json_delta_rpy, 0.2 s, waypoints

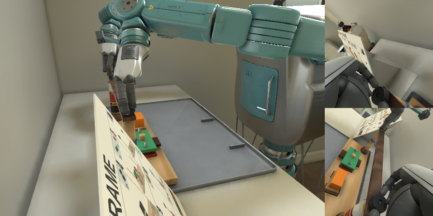R 653 -106 191, 0 0 -100, 33 94 0, 17, tips 17 24 107, 17 70 108, 6 43 74. L 650 234 194, 0 1 -100, -26 -97 -1, 18, tips 17 -24 106, 17 -70 108, 6 -43 74. Base. Camera 708 698 384, -26 -89 -37, -96 28 -1

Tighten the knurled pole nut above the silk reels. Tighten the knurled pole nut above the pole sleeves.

{"right": {"rotation": {"roll": 0.0, "pitch": 0.0, "yaw": -3.5}, "grip": 0.17, "thumb": {"thumb_x": 0.0, "thumb_y": 1.0, "thumb_z": 0.0}, "index": {"index_x": 0.0, "index_y": -1.0, "index_z": 0.0}, "middle": {"middle_x": 0.0, "middle_y": 0.1, "middle_z": -0.4}}, "left": {"rotation": {"roll": 0.0, "pitch": 0.0, "yaw": -3.5}, "grip": 0.17, "thumb": {"thumb_x": 0.0, "thumb_y": -1.0, "thumb_z": 0.0}, "index": {"index_x": 0.0, "index_y": 2.0, "index_z": 0.0}, "middle": {"middle_x": 0.0, "middle_y": 0.0, "middle_z": 0.1}}, "base": {"forward": 0.0, "left": 0.2, "turn_left": 0.0}}
